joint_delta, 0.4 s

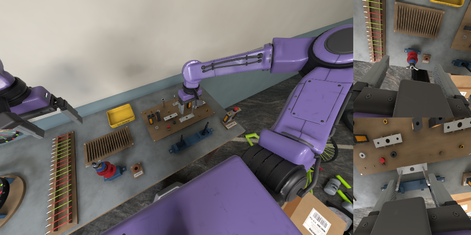R joints 150 50 27 120 -41 -78 65, 435 -262 155, 0 0 -100, 2 -100 0, 69. L joints 161 35 36 107 -11 -96 69, 443 201 312, 0 0 -100, 0 -100 0, 94. Torso joints 742. Base. Head -27 55. Camera 115 -33 620, 52 -26 -82, -45 -89 0

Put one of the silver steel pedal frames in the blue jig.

R608486608629642411664490 B500500500
